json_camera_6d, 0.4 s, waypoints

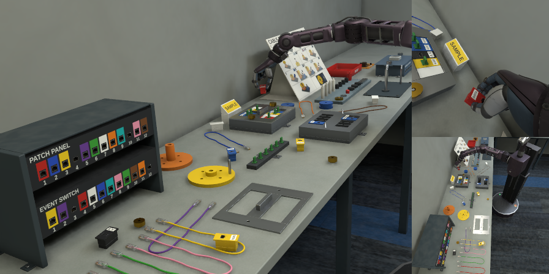R 230 -202 1907, 7 95 31, -99 2 17, 16, tips 13 25 103, 19 53 105, 5 53 104, -9 34 48, -18 34 43. Base. Camera 529, -8 -95 -32
{"arm": {"position": [0.230, -0.202, 1.907], "rotation": [-0.153, 0.319, -0.935, -0.985, 0.022, 0.169], "gripper": 0.016, "thumb": [0.013, 0.025, 0.103], "index": [0.019, 0.053, 0.105], "middle": [0.005, 0.053, 0.104], "ring": [-0.009, 0.034, 0.048], "little": [-0.018, 0.034, 0.043]}, "base": [0.000, 0.000, 0.000]}

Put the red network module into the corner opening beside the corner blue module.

{"arm": {"position": [0.230, -0.202, 1.907], "rotation": [-0.153, 0.319, -0.935, -0.985, 0.022, 0.168], "gripper": 0.000, "thumb": [0.016, 0.049, 0.093], "index": [0.018, 0.039, 0.100], "middle": [0.005, 0.042, 0.099], "ring": [-0.009, 0.035, 0.047], "little": [-0.018, 0.034, 0.043]}, "base": [0.006, 0.016, -0.022]}
